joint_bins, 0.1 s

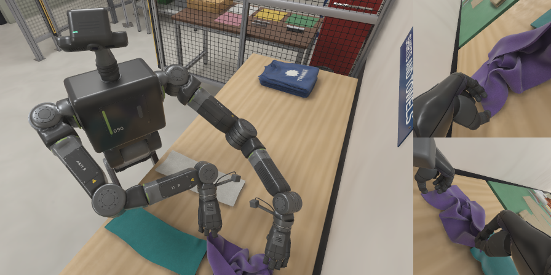R joints 66 -9 -86 75 24 -102 103, 478 115 901, 7 -3 -100, 91 -41 8, 0, tips 15 41 125, 21 47 125, 8 51 125, -12 47 121, -27 49 109. L joints 59 28 -52 46 81 -57 -50, 634 241 844, 2 2 -100, -64 77 0, 25, tips 14 -27 124, 22 -67 126, 4 -67 125, -12 -67 122, -28 -69 109. Torso joints 342. Base. Camera 784 -103 1761, -59 36 -72, 52 85 0

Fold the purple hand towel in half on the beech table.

128 128 128 128 128 128 128 0 128 128 128 128 128 128 128 128 128 128 128 128 128 128 128 128 125 129 122 129 130 124 64 129 127 128 128 128 128 128 128 128 128 128 128 128 128 128 128 128 128 128
